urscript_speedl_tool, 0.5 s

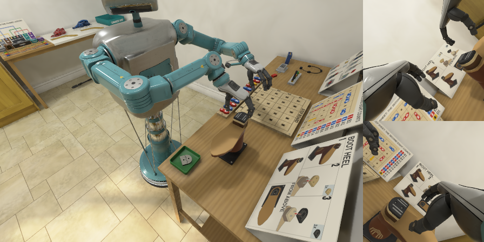R 202 452 508, 14 99 -7, 77 -15 -62, 71, tips 15 4 124, 21 89 126, 4 89 126. L 343 458 675, 26 84 -47, -32 53 78, 66, tips 15 -6 125, 21 -88 126, 4 -87 125. Base. Camera 730, -4 70 72, 100 6 0

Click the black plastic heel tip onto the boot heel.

speedl(in_tool([-0.173, -0.020, -0.059, -0.59, 0.08, -0.19]), a=5) # right
rq_move(70) # right
set_thumb([0.000, 0.002, 0.000]) # right
set_index([0.000, 0.000, 0.000]) # right
set_middle([0.000, 0.000, 0.000]) # right
speedl(in_tool([0.000, 0.000, 0.000, 0.00, 0.00, 0.00]), a=5) # left
rq_move(79) # left
set_thumb([0.000, 0.000, 0.000]) # left
set_index([0.000, 0.000, 0.000]) # left
set_middle([0.000, 0.000, 0.000]) # left
set_base([0.000, 0.000, 0.000])
